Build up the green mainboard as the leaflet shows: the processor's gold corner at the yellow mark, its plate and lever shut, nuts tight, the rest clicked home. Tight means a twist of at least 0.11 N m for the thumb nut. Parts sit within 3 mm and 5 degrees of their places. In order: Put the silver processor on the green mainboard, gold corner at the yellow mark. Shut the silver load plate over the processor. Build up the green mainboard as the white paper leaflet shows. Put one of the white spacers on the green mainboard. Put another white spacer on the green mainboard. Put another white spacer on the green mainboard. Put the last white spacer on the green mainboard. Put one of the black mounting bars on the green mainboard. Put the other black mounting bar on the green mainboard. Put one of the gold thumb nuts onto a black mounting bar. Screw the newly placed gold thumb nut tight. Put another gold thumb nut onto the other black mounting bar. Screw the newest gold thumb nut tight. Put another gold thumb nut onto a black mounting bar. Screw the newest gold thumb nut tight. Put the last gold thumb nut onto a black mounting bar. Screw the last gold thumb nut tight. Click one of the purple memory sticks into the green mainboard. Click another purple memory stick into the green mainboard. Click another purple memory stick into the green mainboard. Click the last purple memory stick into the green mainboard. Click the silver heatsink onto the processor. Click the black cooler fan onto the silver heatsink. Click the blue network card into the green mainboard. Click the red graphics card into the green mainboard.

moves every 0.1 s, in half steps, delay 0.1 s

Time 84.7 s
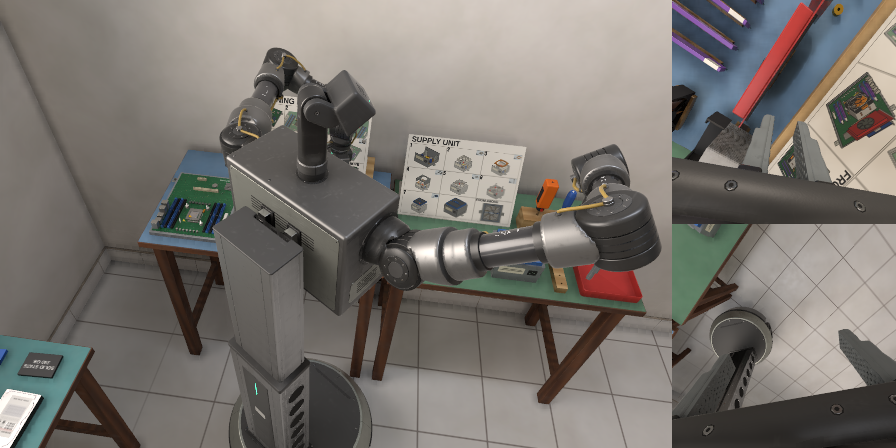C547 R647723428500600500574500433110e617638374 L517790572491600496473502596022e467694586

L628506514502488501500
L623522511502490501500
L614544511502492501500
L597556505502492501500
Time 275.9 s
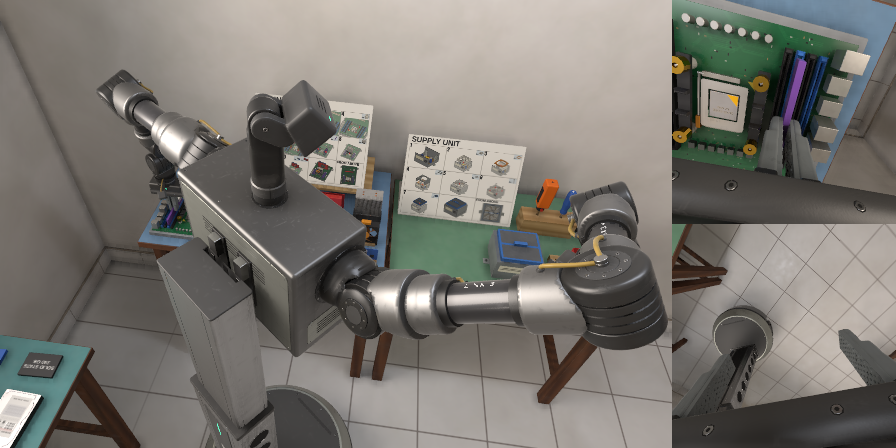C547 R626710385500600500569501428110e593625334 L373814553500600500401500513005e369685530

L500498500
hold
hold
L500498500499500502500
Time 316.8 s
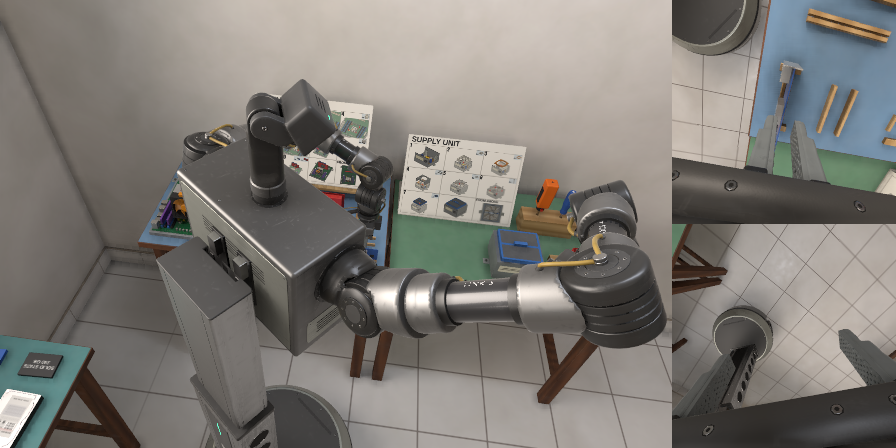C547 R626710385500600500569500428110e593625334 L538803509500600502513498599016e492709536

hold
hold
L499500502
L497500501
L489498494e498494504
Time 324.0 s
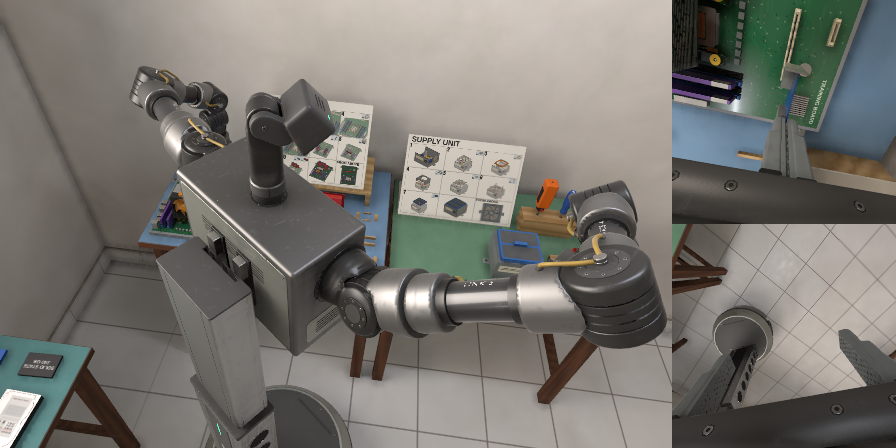C547 R626710385500600500569500428110e593625334 L410793586500600499513501599001e385688543

L407506559
L425510546
L449516532
L472522519
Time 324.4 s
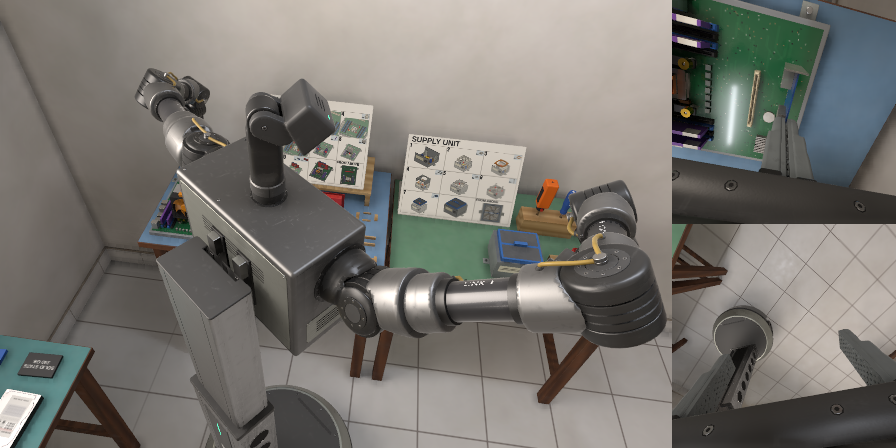C547 R626710385500600500569500428110e593625334 L390795597500600499513501599001e388691544

L489522508
L497516501
L500510500
L500506500
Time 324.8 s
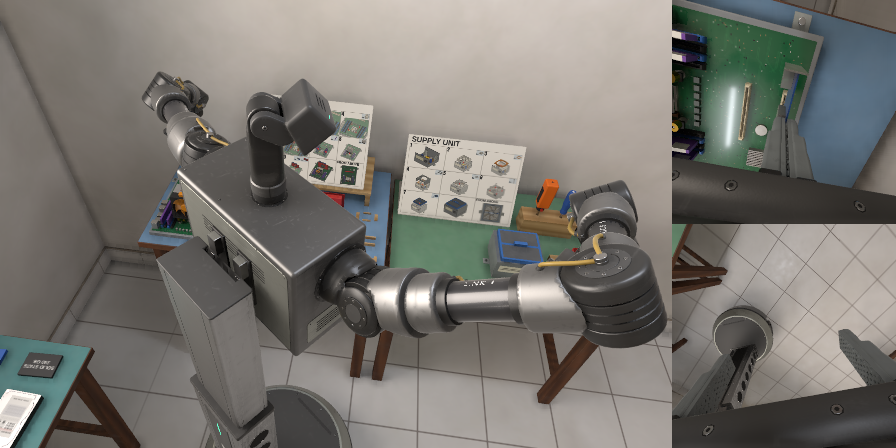C547 R626710385500600500569500428110e593625334 L388799599500600500513500599001e392695546

hold
hold
hold
L503502499
L503504499
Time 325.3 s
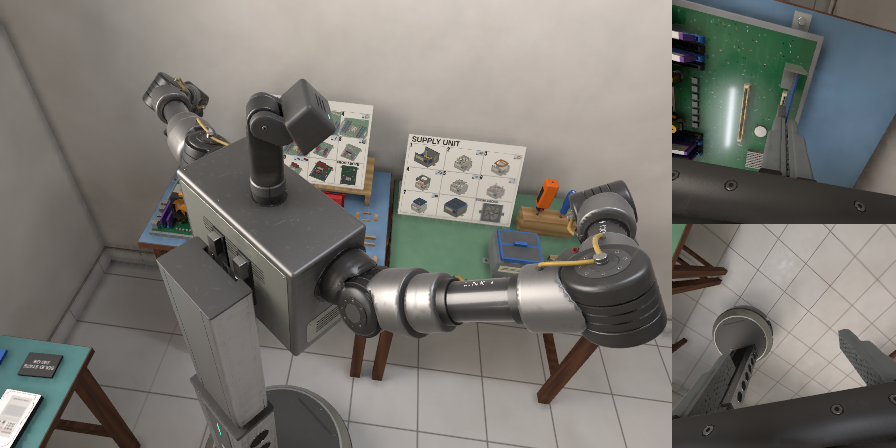C547 R626710385500600500569500428110e593625334 L388800599500600500513500599001e392695546

L503506499
L500506500e505496503
L500508500
L500508500
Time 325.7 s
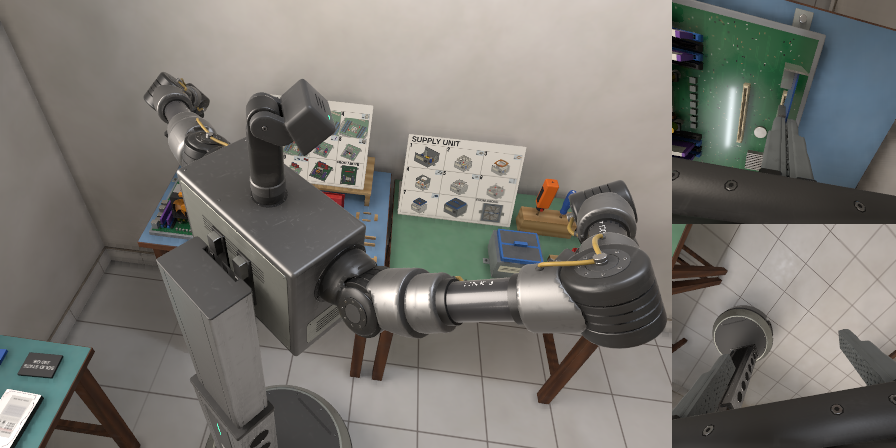C547 R626710385500600500569500428110e593625334 L388801599500600500513500599001e393695547

L498508499
L500508500
L501508498
L500510500
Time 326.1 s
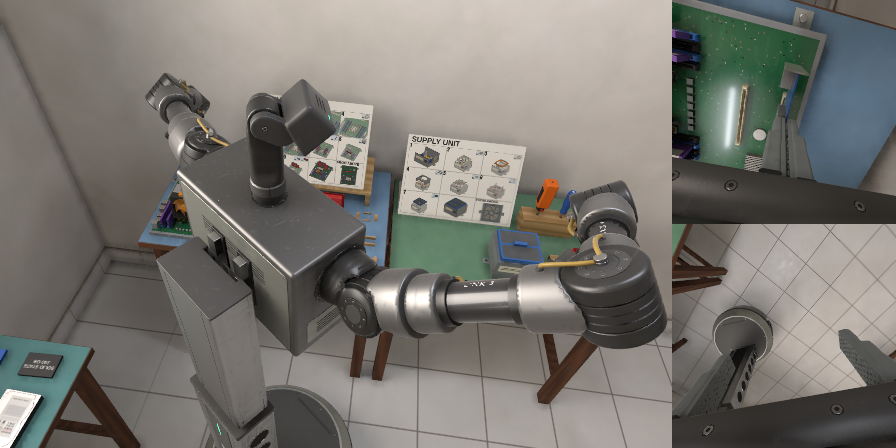C547 R626710385500600500569500428110e593625334 L388803599500600500513500599001e394696547

L500510500
L500512500
L500514500
L500516500
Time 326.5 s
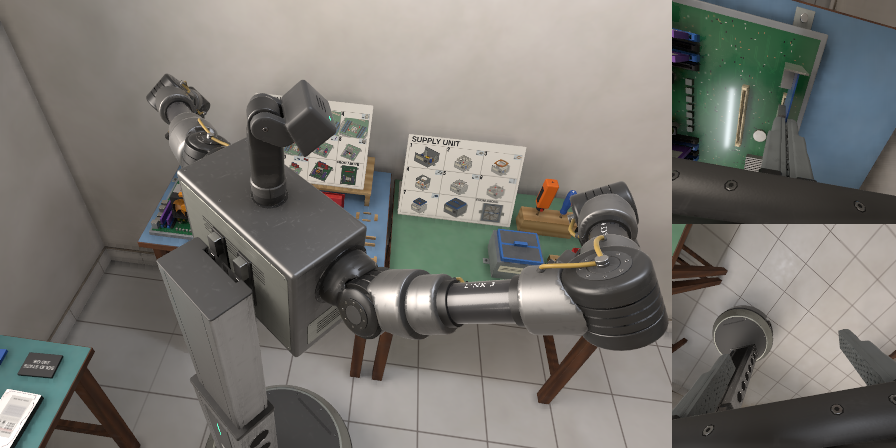C547 R626710385500600500569501428110e593625334 L388804599500600500513500599001e394697547

L500516500
L502516501
hold
L500514500
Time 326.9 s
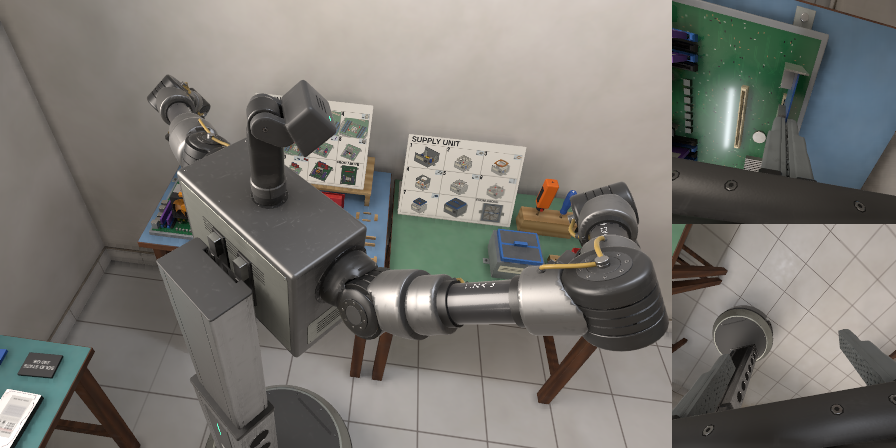C547 R626710385500600500569501428110e593625334 L388805598500600500512500599001e395698547

L501508503
L501502503
hold
L500500500
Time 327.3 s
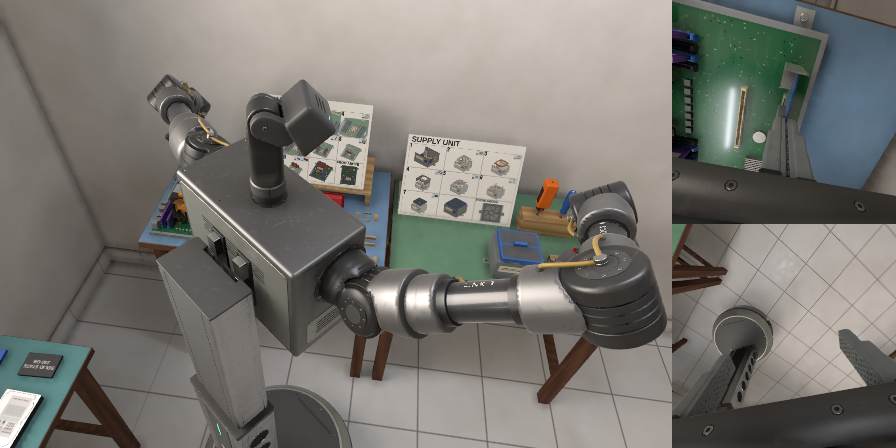C547 R626710385500600500569500428110e593625334 L388805599500600500513500599001e395697547

hold
hold
hold
L500498500500500500512
hold
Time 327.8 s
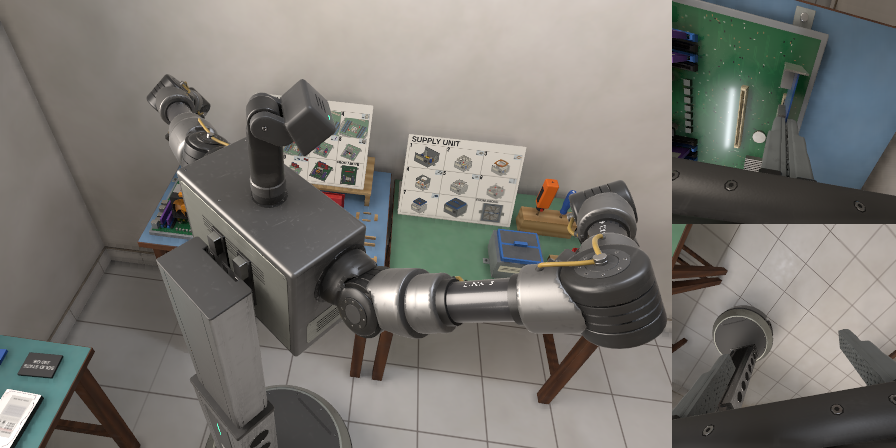C547 R626710385500600500569500428110e593625334 L388805599500600500513500599001e394697547

hold
hold
L500496500
L500484500
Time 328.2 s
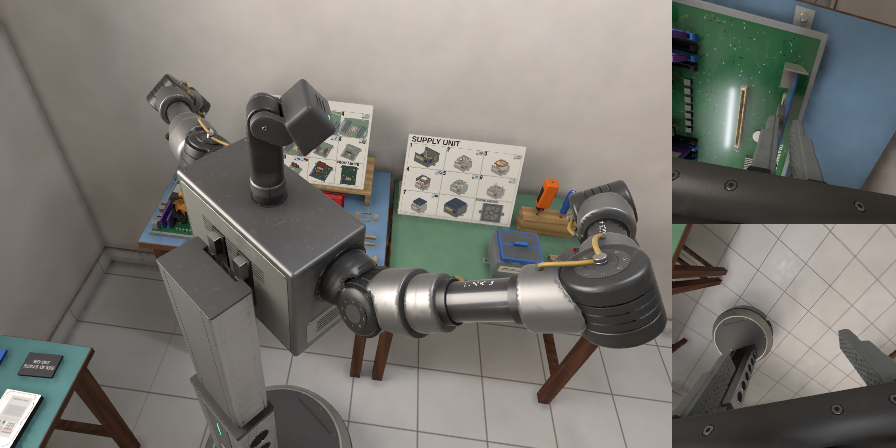C547 R626710385500600500569500428110e593625334 L388804599500600500513500599013e394697547

L505472498
L530466491
L556468480500500500523
L589474470
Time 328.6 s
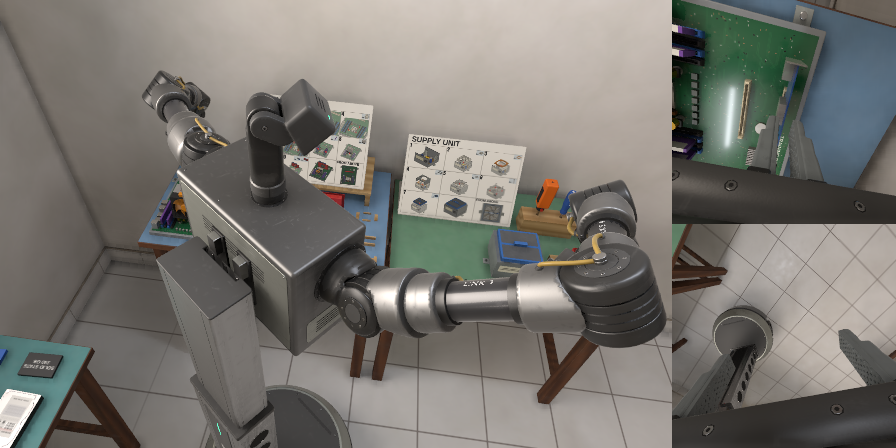C547 R626710385500600500569500428110e593625334 L391799598500600500513500599013e391693546

L610478464
L624482460
L624486460
L625488461e539494521
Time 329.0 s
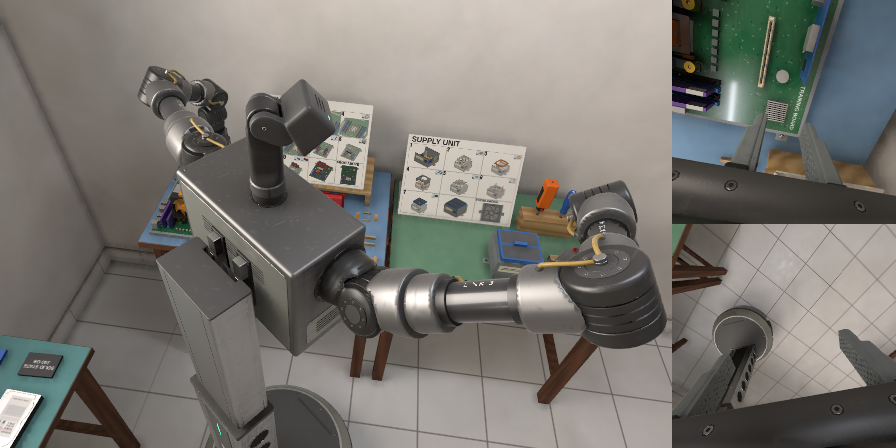C547 R626710385500600500569500428110e593625334 L413794591499600500513500599036e390690546

L624488460e550492525
L624488460
L625490458
L625492458
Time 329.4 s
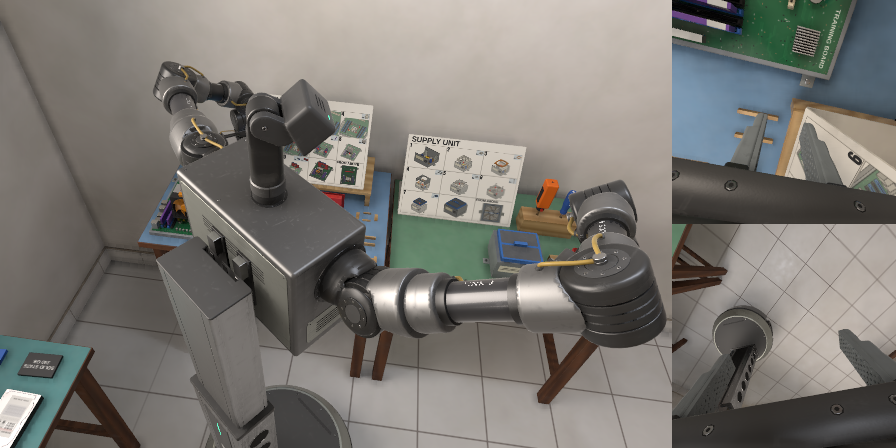C547 R626710385500600500569500428110e593625334 L440791582500600500513500599036e400689551

L624492460
L621492460e592500522
L624494460
L624494460
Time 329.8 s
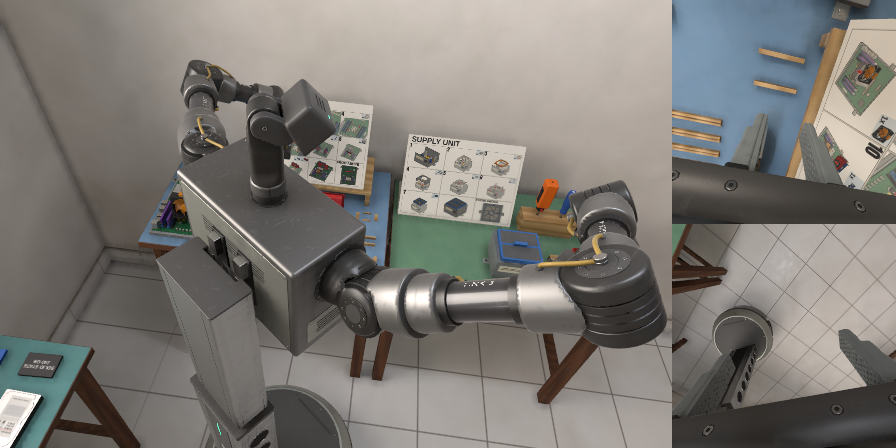C547 R626710385500600500569500428110e593625334 L467790573499600500512500599036e418689556

L618498461
L605502465
L583506472
L556512480e553506494
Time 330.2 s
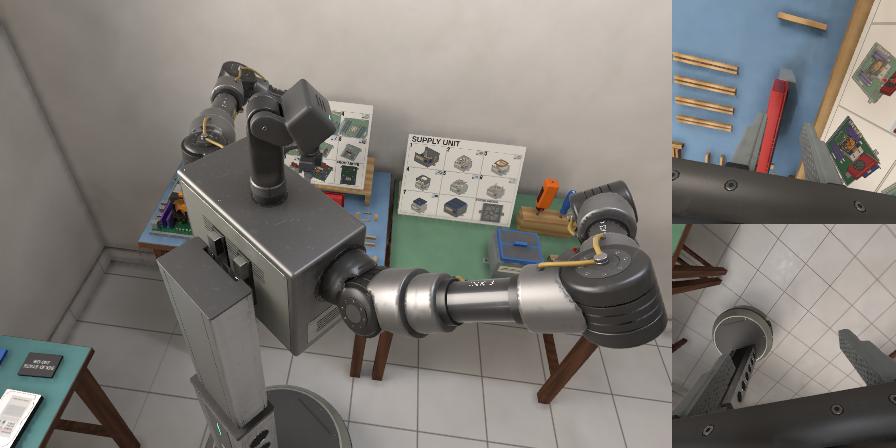C547 R626710385500600500569500428110e593625334 L493789565499600500512500599036e441692558

L536514488e537504495
L516514495
L504514497
L499512502
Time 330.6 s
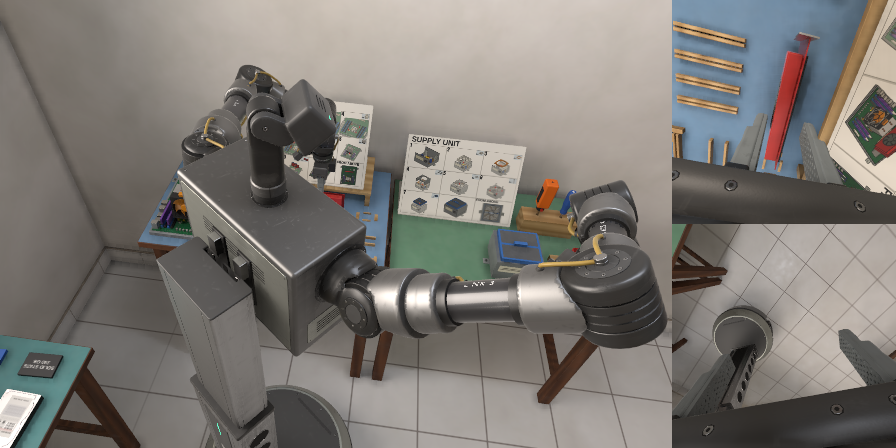C547 R626710385500600500569500428110e593625334 L502792562499600500512501599036e450693557

L499508502
hold
hold
hold
